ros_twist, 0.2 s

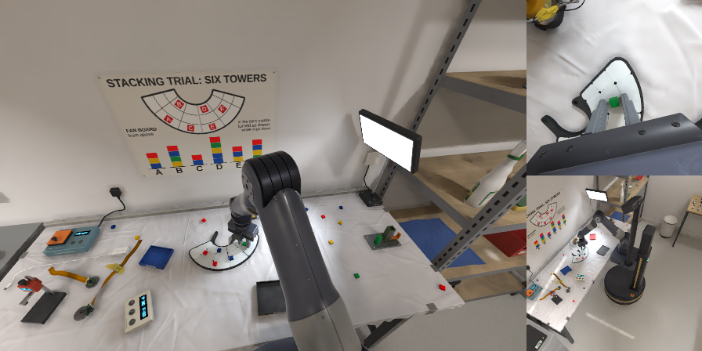R 525 151 21, 1 0 -100, -56 -83 -1, 28. Base. Head -8 38. Camera 27 142 758, 78 -11 -62, -14 -99 0

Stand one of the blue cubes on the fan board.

twist: {linear: {x: -0.002, y: -0.001, z: 0.002}, angular: {x: 0.00, y: 0.00, z: 0.00}}
gripper: {position: 0.028}
cmd_vel: {linear: {x: 0.000, y: 0.000}, angular: {z: 0.00}}
head: {pan: 0.00, tilt: 0.00}
